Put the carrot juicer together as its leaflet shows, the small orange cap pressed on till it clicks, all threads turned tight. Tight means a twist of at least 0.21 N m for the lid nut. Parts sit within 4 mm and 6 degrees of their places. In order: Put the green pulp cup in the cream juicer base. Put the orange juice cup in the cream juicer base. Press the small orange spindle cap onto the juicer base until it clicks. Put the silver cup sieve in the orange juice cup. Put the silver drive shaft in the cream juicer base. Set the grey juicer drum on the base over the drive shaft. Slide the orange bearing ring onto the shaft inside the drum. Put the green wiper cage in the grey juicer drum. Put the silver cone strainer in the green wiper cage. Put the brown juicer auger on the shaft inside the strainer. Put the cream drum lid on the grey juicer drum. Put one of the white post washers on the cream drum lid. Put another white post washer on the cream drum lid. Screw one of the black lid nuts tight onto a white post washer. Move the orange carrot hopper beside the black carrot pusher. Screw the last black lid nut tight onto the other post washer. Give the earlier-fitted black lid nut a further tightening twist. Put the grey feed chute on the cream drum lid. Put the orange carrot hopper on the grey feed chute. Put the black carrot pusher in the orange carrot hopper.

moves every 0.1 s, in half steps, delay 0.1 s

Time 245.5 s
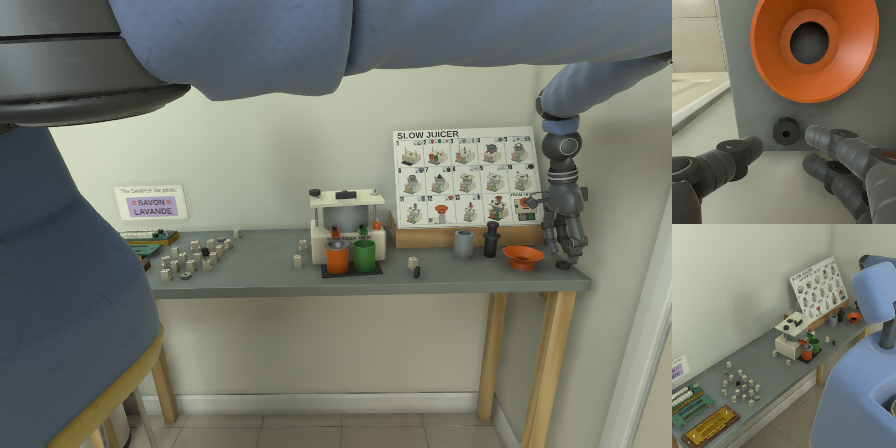C520 R637596453519598498510500599038t500469676i515529678m485530678e591479355

R496526499e495514514
R497516497e495508514
hold
R497498497500502500500
hold
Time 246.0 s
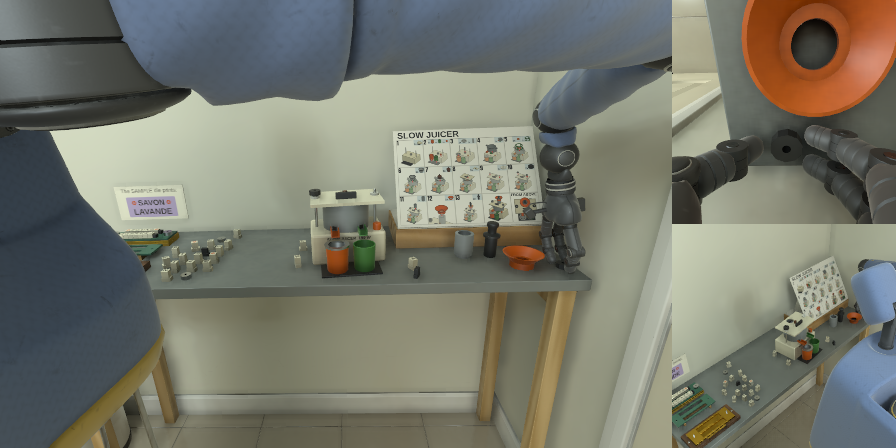C520 R637601453519598498510500599038t500469676i515529678m485530678e590481356

Rt500503500i500496500m500495500
Rt500504500i500495500
Rt500504500m500495500
Rt500504500i500495500m500495500
Rt500504500i500495500m500495500
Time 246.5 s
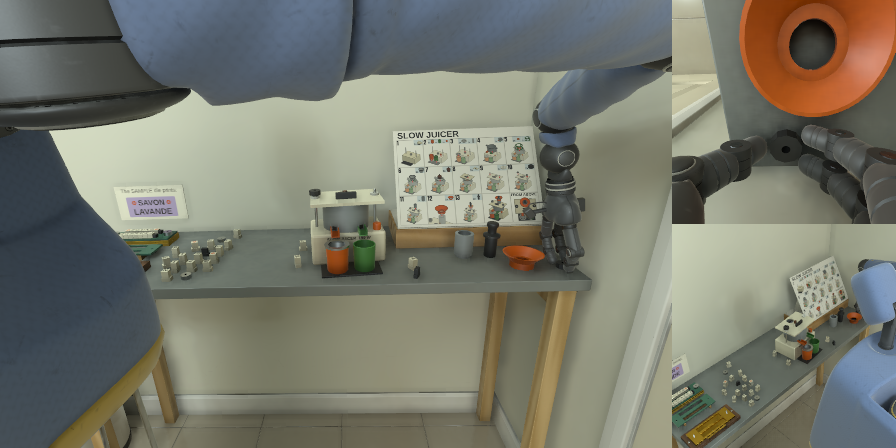C520 R637601453519598498511500599030t500473676i515526678m485525678e590481356

Rt500504500i500495500m500495500
Rt500504500i500495500m500495500
Rt500499500i500495500m500499500
Rt500501500i500499500m500498499
Rt500507497i500495498m500493497
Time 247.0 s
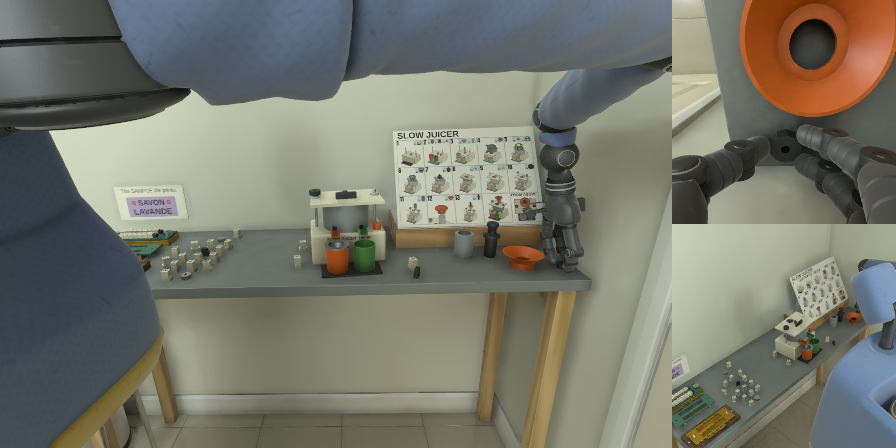C520 R637601453519598498511500599024t500475677i515521678m485521679e590481356

Rt500515495i500491497m500489496
Rt500519493i500488495m500486495
Rt500517494
R499488499i500488496m500486495
R499478499t500511496i500492497m500489496
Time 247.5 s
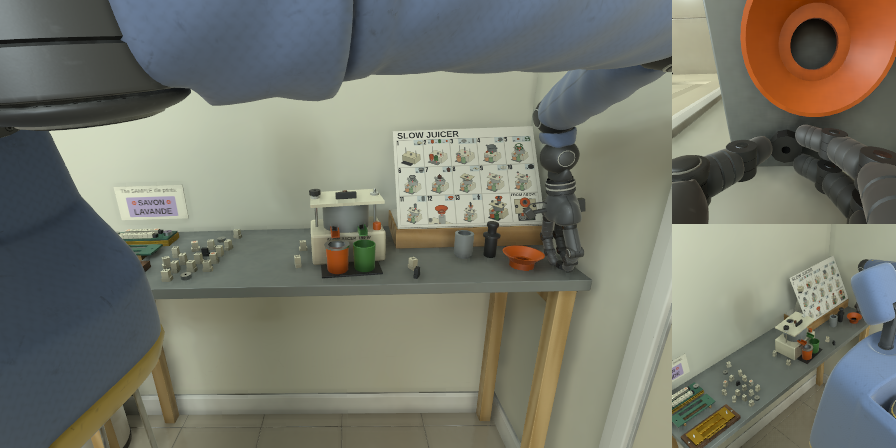C520 R637601453519598498511500599020t500477676i515520677m485520678e590481356

R497466500i500492498m500490497
R496460499
R497462497
R497470497
hold
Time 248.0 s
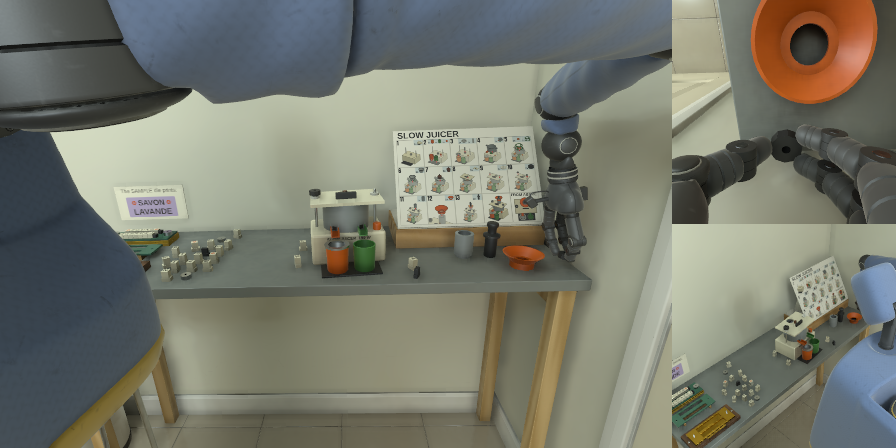C520 R637594453519598498511500599021t500477676i515520678m485520678e591478355

hold
R499496499
hold
hold
hold
R483482501500492500500
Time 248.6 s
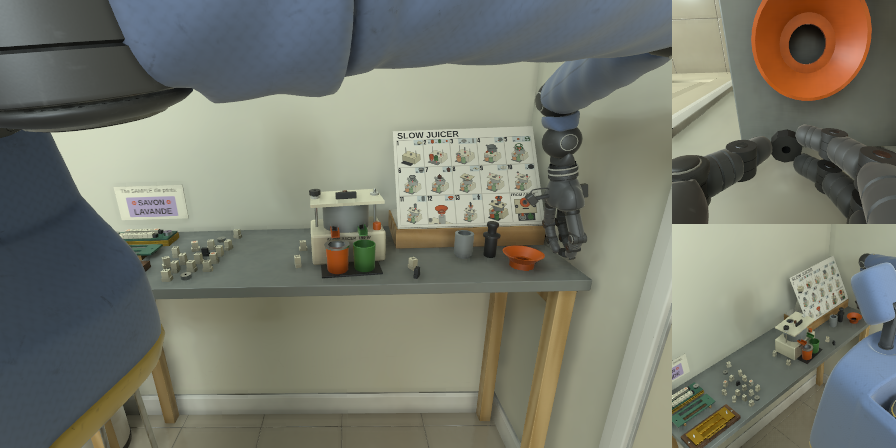C520 R637593453519598498511500599021t500477676i515520678m485520678e591478355

R465468509500482500500
R440454515501466499500
R420448522501454499500e504476487
R406448525500446500500t500512496i500491496m500489496e502474486
R401450528500444500500t500514495i500489496m500487496e500476494
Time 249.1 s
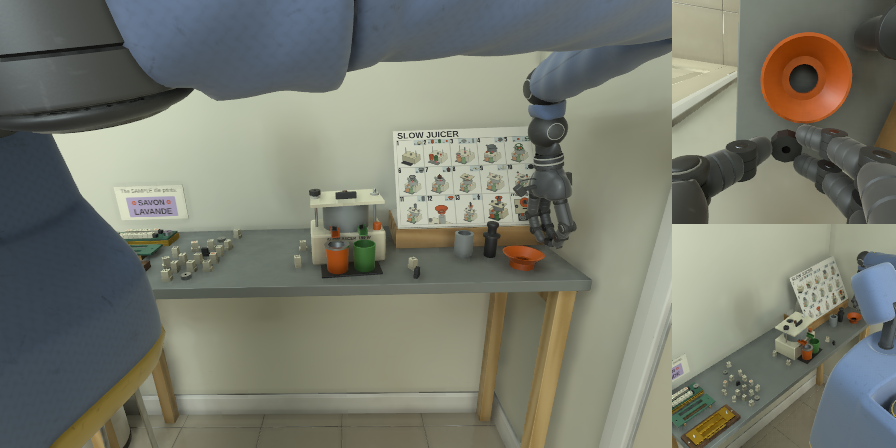C520 R626585456520598502489500599021t500477676i515520678m485520678e592474350

R401454528500442500500t500515494i500488495m500486495
R399454530499442501500t500516494
R399456530499440501500i500488496m500486495
R397460530499440501500
R397464530501440501500e495484512
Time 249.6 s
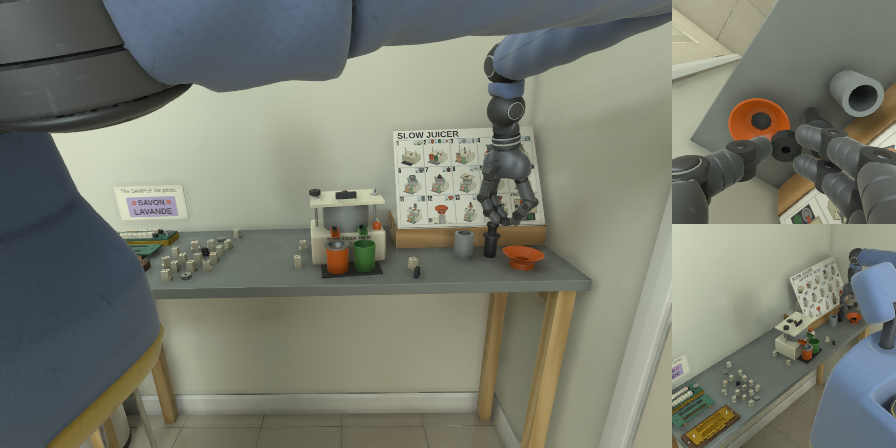C520 R601574464516598512440500580020t500477676i515520677m485520678e592468348

R395466531501440501500e492482517
R397466530500440503500e491484522
R395468531500438503500e488484527
R395466531500438503500
R397468530500440500500
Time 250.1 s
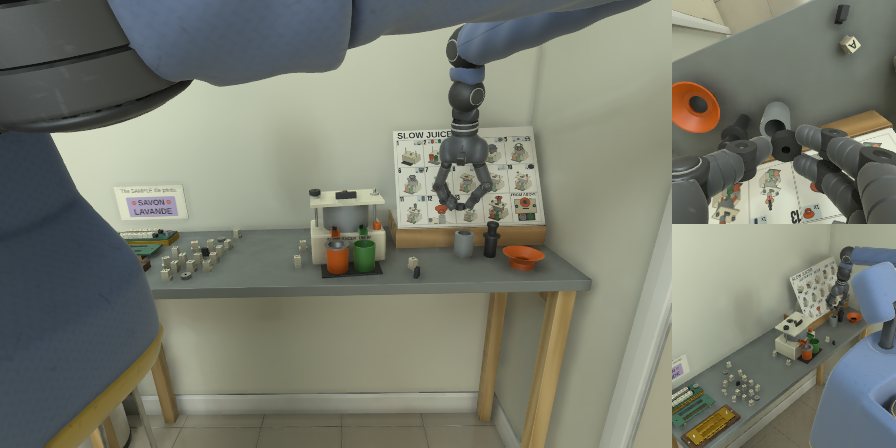C520 R574565472507598519407500537020t500477676i515520678m485520678e590463352

R397468530500440500500
R397466533500440503500e481482542
R397466533500440503500e477478546
R397466533500440503500e473480554
R397470530499440501500e470480556
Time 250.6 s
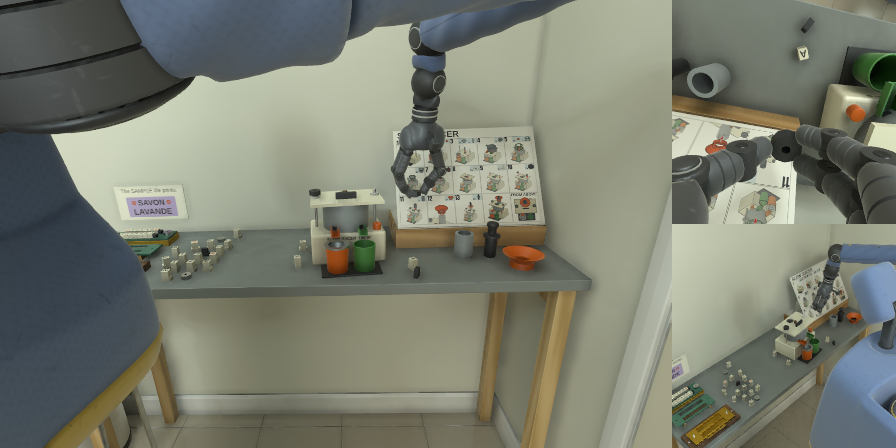C520 R547558481496598520401499483020t500477676i515520678m485520678e585457362

R402472530499444501500e468480555
R422478523501454501500e472484545
R445486515501468501500
R471494506501484501500
Rt500511496i500492497m500490496
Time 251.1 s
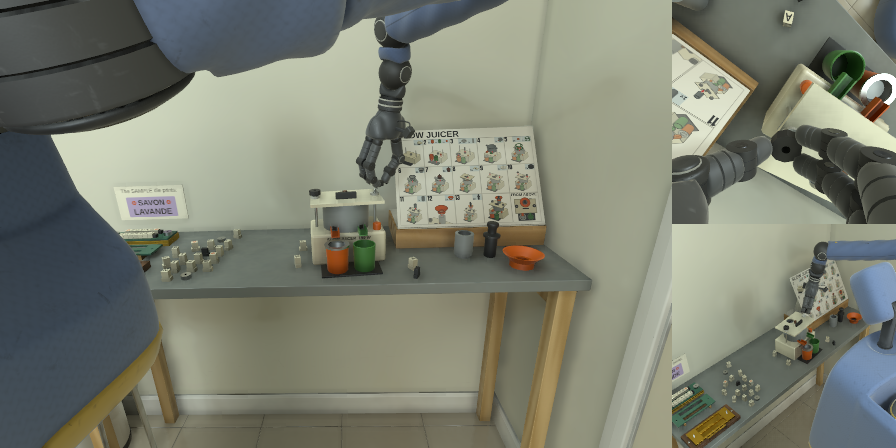C520 R525552487487598516419499442020t500477676i515520678m485520678e577451374

hold
R499496499500500500500
hold
hold
R497504497
